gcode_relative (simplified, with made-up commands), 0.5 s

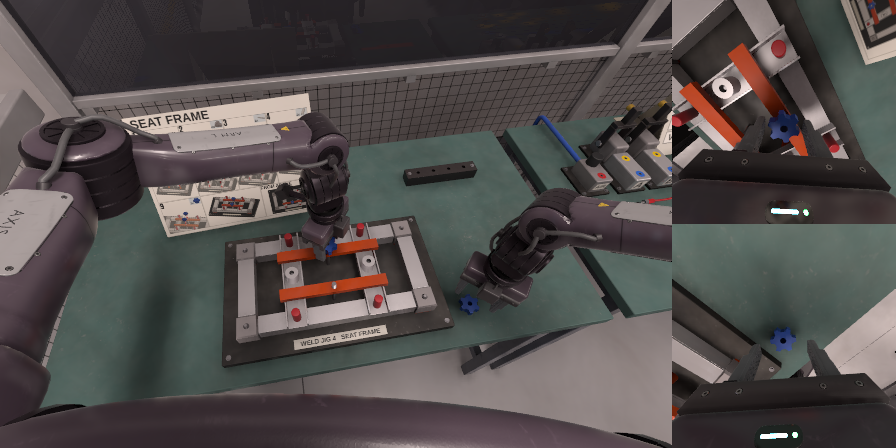R 403 -288 45, 1 0 -100, -50 -86 -1, 66. L 492 37 92, 0 -1 -100, 91 -42 0, 53. Base. Head 3 56. Camera 128 1 711, 56 3 -83, 4 -100 0

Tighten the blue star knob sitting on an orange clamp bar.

T2 G91 G1 X-0.1 Y0.3 Z0.1 A0.3 B0.2 C57.9 S52.7
